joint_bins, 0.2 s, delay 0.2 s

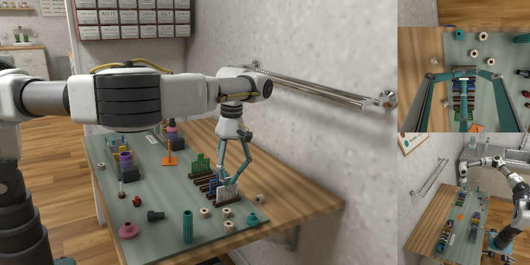R joints 109 56 -110 82 -82 83 54, 601 -331 872, 0 0 -100, -87 50 0, 10, tips 0 -10 200, 11 6 199, -11 7 199. Torso joints 273. Base. Camera 186 -972 1332, 41 83 -38, 90 -44 0

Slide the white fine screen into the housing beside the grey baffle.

128 128 128 128 128 128 128 10 128 128 128 126 127 128 128 128 128 128 128 128 128
